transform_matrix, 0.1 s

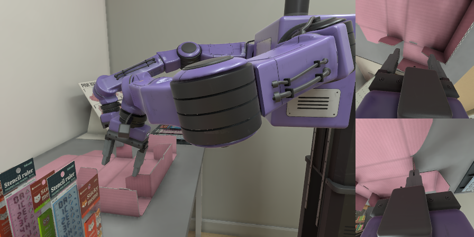R 603 -85 61, -21 2 -98, -7 -100 0, 2. L 501 167 91, 29 -2 -96, -95 6 -29, 76. Base. Camera 267 735 358, 14 -96 -23, -99 -14 -1
right matrix: 0.976 -0.068 -0.208 0.603 -0.066 -0.998 0.017 -0.085 -0.208 -0.002 -0.978 0.061; gripper: 0.002
left matrix: -0.061 -0.955 0.291 0.501 -0.998 0.058 -0.018 0.167 0.001 -0.291 -0.957 0.091; gripper: 0.076
base: 0.000 0.000 0.000

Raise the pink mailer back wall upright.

right matrix: 0.987 -0.068 -0.144 0.600 -0.067 -0.998 0.014 -0.084 -0.145 -0.004 -0.989 0.064; gripper: 0.000
left matrix: -0.059 -0.955 0.292 0.500 -0.998 0.056 -0.018 0.168 0.001 -0.293 -0.956 0.086; gripper: 0.078
